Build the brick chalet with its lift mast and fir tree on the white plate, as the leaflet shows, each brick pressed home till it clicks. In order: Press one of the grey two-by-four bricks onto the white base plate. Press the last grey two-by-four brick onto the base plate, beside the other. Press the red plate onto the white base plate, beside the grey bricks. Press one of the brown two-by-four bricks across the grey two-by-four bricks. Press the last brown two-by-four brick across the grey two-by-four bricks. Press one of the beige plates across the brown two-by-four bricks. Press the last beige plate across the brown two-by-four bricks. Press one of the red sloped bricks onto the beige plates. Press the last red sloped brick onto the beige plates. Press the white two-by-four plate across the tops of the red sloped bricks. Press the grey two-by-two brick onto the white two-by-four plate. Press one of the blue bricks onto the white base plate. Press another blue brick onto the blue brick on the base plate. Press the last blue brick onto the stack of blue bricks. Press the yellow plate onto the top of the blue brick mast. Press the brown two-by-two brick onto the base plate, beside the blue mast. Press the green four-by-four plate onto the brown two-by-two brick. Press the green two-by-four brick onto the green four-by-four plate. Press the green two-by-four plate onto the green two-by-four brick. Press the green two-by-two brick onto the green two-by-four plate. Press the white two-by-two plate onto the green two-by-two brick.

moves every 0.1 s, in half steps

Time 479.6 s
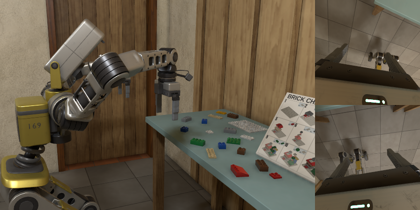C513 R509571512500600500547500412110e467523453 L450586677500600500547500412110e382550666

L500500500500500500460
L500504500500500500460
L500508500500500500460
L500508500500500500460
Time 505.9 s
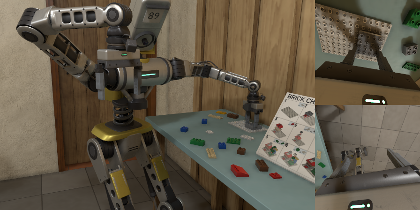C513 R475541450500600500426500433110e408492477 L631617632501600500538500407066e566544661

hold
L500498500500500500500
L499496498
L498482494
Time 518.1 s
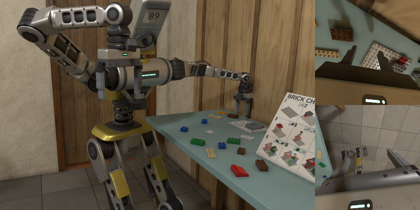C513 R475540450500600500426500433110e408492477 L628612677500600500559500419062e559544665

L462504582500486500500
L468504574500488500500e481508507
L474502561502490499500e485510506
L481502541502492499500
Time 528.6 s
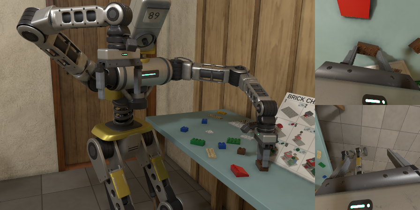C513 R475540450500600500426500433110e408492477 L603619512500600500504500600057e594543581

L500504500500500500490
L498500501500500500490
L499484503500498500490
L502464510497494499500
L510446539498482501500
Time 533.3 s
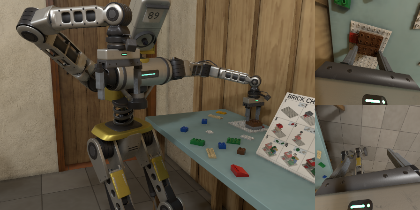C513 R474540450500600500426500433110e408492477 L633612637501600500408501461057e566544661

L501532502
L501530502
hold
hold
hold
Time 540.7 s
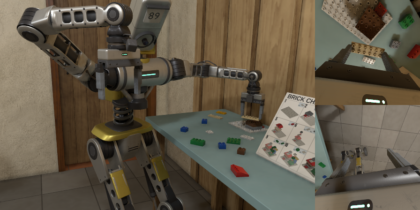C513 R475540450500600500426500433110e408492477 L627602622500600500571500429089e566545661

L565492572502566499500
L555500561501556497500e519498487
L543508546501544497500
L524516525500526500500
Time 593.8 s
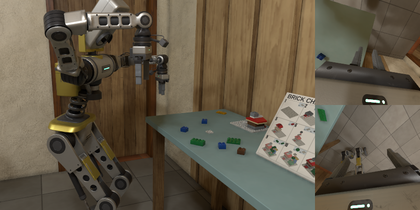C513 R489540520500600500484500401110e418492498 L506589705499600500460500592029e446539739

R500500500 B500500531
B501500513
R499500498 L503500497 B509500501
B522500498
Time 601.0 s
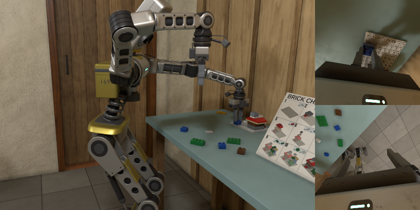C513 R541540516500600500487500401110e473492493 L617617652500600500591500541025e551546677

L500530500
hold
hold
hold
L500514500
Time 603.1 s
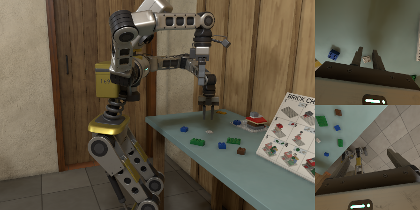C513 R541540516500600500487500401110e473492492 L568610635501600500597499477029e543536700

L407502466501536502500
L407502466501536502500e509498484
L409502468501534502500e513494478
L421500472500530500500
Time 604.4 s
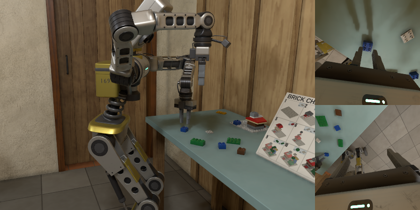C513 R541540516500600500487500401110e473491492 L538612624500600500581500441029e546538693

L500520500500492500500
L498526501500494500500
L499526503500496500500
L501520502
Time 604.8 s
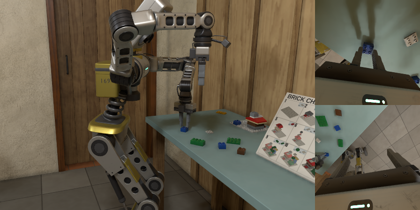C513 R541540516500600500487500401110e473491492 L538617624500600500583500444029e547541692

L500512500500498500471
hold
hold
hold
L500500500
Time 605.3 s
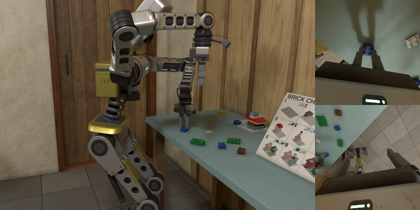C513 R541540516500600500487500401110e473491492 L538619624500600500584500445025e547542692

L501486504
L507470512500496500500
L520466544500480500500
L532474576501466502500
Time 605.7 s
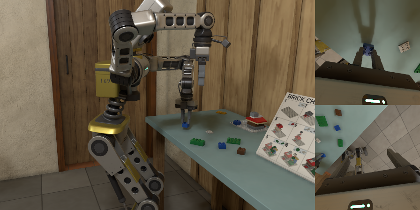C513 R541540516500600500487500401110e473491492 L541613631500600500589500454025e544539698

L538480591500460500500
L538482592502460499500
L538484592502460499500
L541484594502460499500e431490562
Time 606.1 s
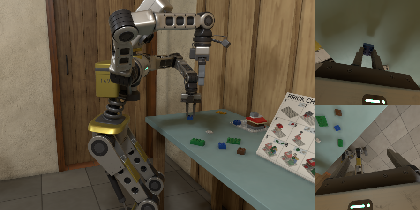C513 R541540516500600500487500401110e473491492 L549609651500600500599500484025e529536716

L541484594500458500500e435490550
L540484592500458500500
L538484592502460499500
L538484591503462501500
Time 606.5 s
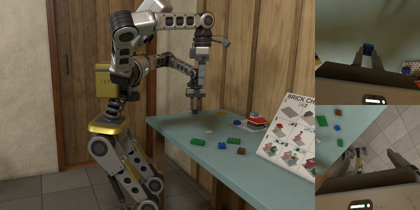C513 R541540516500600500487500401110e473492492 L558605672500600500599500515025e515536726

L534484579500466500500
L528488564500472500500
L520492544502480499500
L511496524502488499500
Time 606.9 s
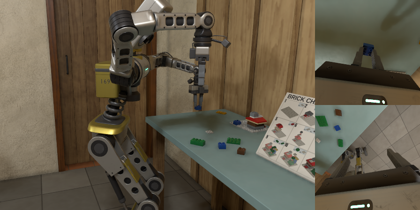C513 R541540516500600500487500401110e473492492 L564603684500600500594500534025e509536729

L504498511
L501500504
hold
hold
B500500498
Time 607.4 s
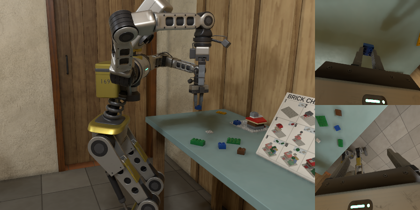C513 R541540516500600500487500401110e473492492 L564603685500600500594500535025e508536729

B500500490
B500500480
R499500498 B500500469
L501500497 B500500459
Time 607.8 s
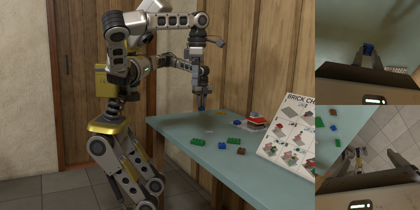C513 R534540510500600500480500402110e466492492 L569603677500600500596500528025e515536726

B500500450
B500500443
R497500499 B500500436
B500500431
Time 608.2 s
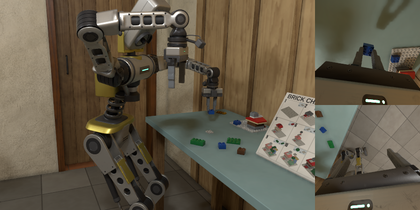C513 R515540498500600500462500407110e446492492 L581603656500600500600500509025e535536715

B500500427
B500500424
L499500498 B500500422
B500500423
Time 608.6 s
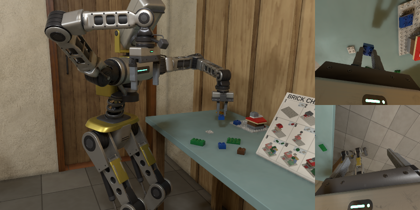C513 R487540488500600500442500419110e419492499 L588603625500600500599500486025e558536694

B500500425
B500500429
B500500433
B500500439
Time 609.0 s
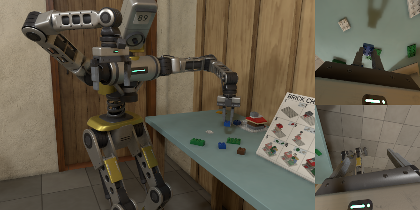C513 R461540485500600500425500433110e396492510 L589603597500600501594500465025e575536670

B500500446
L501500502 B500500455
R502500499 B500500464
B500500474
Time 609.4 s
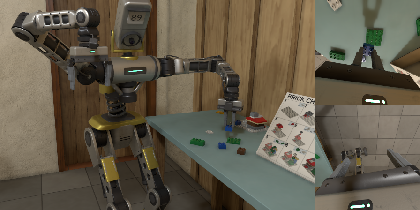C513 R445540486500600500417500444110e383492520 L587603580500600500588500453025e583536653

B500500484
R503500501 L501500502
hold
hold
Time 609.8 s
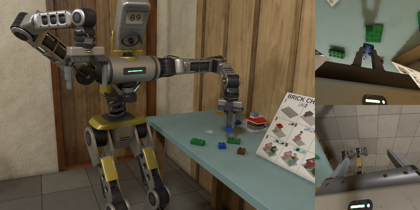C513 R443540486500600500416500445110e381492523 L587603578500600500587500451025e584536649

hold
L501500502
L506500517500494500500
L516500537500486500500
L527498562500478500500
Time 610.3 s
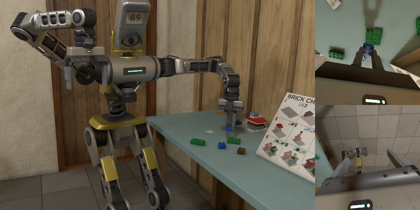C513 R443540486500600500416500445110e381492522 L588603582500600500590500456025e583537653

L536498585500470500500
L539500594500466500500
L537500595500466500500
L539498594500466500500
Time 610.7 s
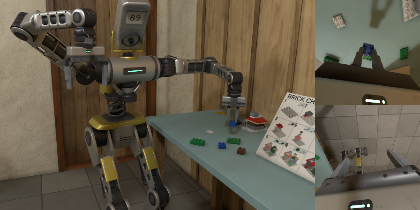C513 R443540486500600500416500445110e381492522 L596603602500600500598500479025e574540670

L539498594502466499500
L539500594502466499500e454516549
L540500596500466500500e455516545
L539500594500466500500e458514537
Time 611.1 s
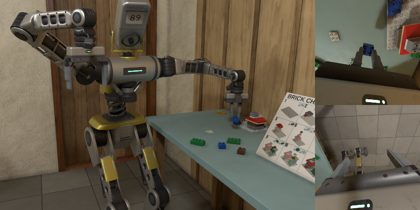C513 R443540486500600500416500445110e381492522 L605603623500600500600500505025e563543682

L539498594502466499500
L538498592502466499500
L538500591500468500500
L532508576500472500500
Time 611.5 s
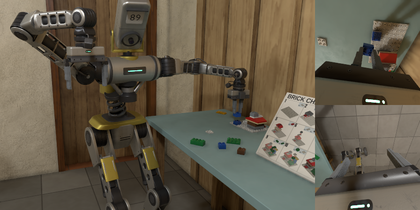C513 R443540486500600500416500445110e381492522 L614602644500600500595500531025e556544688

L523516557500478500500e491510505
L514520531e496510501
L505520509
L500516500502500499500
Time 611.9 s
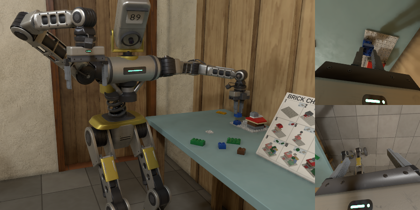C513 R443540486500600500416500445110e381491522 L617606652500600500592501540025e555545688

L499510498
hold
hold
L500500500
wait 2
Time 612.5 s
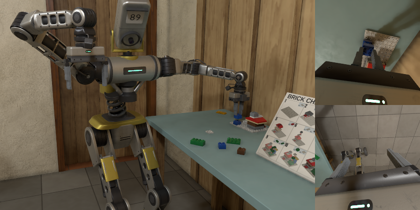C513 R443540486500600500416500445110e381491522 L617608652500600500592500540025e555545688

L497508499500498500500
L497516499497496499500
L497516499497496499500
L498510501500498500500
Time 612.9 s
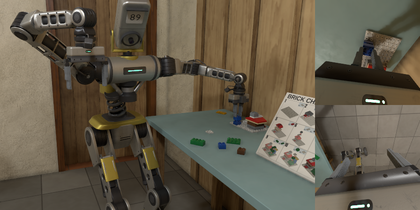C513 R443540486500600500416500445110e381491522 L616610652500600499591500542025e555545689

L500506500
L502508499
L500518500
L500526500
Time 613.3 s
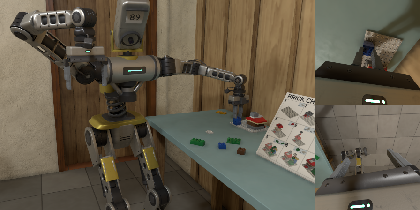C513 R443540486500600500416500445110e381491522 L616612652501600500591500542025e555545688

L500528500
L500530500
hold
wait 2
L500514500
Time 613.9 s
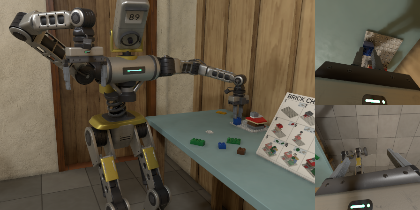C513 R442541486501600500416500445110e381491522 L616612652501600500591499542025e556544688

L500502500501500502510
L500500500500500500507
L500500500e496510501
L500498500498500501500e498506501
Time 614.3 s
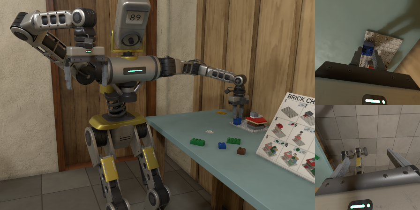C513 R443540486500600500416500445110e381492522 L616612652501600500591499542032e555545688

L500496500
L500482500
L495466493
L483466466500504500500
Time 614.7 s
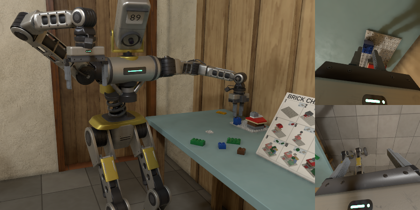C513 R443540486500600500416500445110e381492522 L616608651500600499591500542032e555544689

L469476435500510500497e507500495
L462488414500514500500e519500487
L458500409500514500500e525494482
L458506409500514500500e531494476
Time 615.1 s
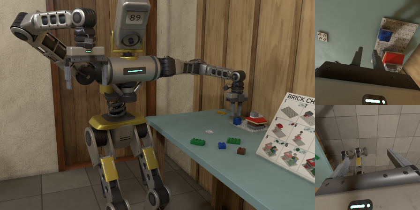C513 R443540486500600500416500445110e381492522 L608605634501600500594500534029e558544686

L458506409500514500500e539496466
L460506408500514500500e542492463
L457508407498514501500
L457508407499514503500
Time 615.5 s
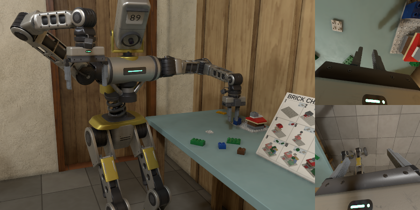C513 R443540486500600500416500445110e381492522 L599607614501600500597499523029e567542678

L458506409501514502500
L458506409500514500500
L458508409498514501500
L460508408498514501500
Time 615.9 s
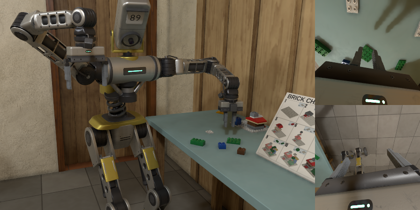C513 R443540486500600500416500445110e381492523 L589608593500600500599500512029e578539663

L458506409500512500500
L458506409500512500500e532486407
L459506413500514500500e525484407
L465506423498512501500e517488419
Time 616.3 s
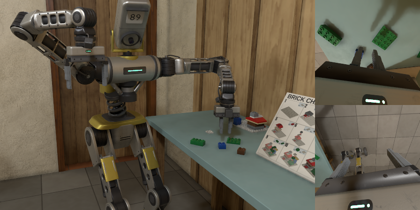C513 R443540486500600500416500445110e381491522 L580610573500600500600500502029e586536642

L473506438498510501500
L484510461
L492514484
hold
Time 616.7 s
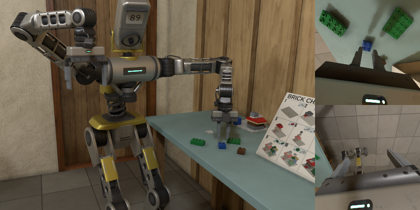C513 R443540486500600500416500445110e381492522 L576612564500600500600500498029e587536632

L500502500
hold
hold
hold
L500510500
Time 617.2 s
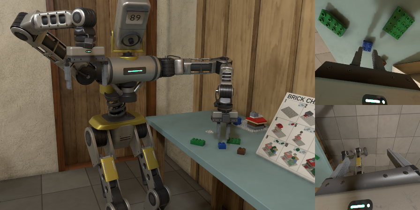C513 R443540486500600500416500445110e381492523 L576612564500600499600500498029e587536632

L498520501
L498526501
L500526500501500497500
L499522498
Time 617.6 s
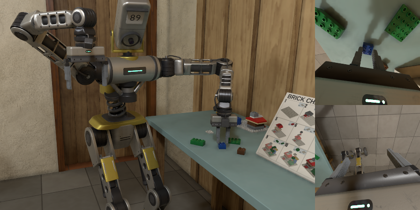C513 R443540486500600500416500445110e381492522 L576618564501600500600499498029e587538631

L500514500
hold
hold
L501504502500500500471
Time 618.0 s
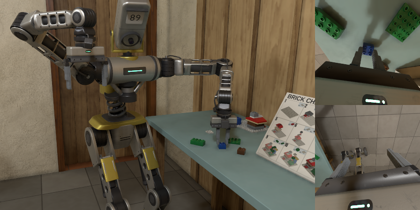C513 R443540486500600500416500445110e381492522 L576619564501600500600499498027e587538630

hold
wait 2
L501502502
L501486504
L507470512500498500500
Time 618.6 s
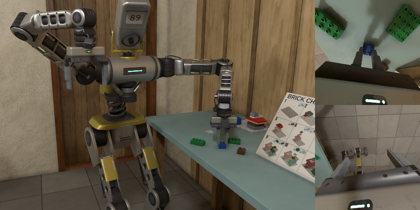C513 R443540486500600500416500445110e381492522 L576618564501600500600499498025e587538631

L520466542500494500500
L533472573500490500500
L542476589500488500500
L542480591500488500500
